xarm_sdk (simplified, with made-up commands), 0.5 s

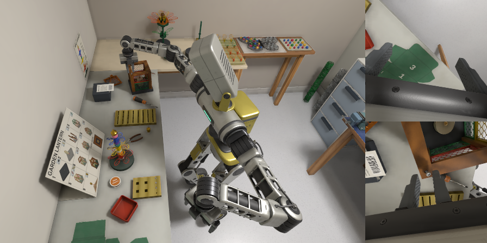R 346 -662 1004, 0 0 -100, -100 10 0, 23. L 335 396 1140, 0 0 -100, -33 94 0, 110. Base. Camera 520 595 1925, -28 -59 -76, -93 37 5
right.set_servo_cartesian([345.7, -662.2, 1004.0, -179.9, 0.0, -95.7])
right.set_gripper_position(175)
left.set_servo_cartesian([334.8, 396.2, 1139.9, -179.8, 0.2, -160.6])
left.set_gripper_position(850)
base.move(0.0, 0.0, 0.0)

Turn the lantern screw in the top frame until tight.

right.set_servo_cartesian([345.2, -663.2, 1002.6, -180.4, 0.1, -106.6])
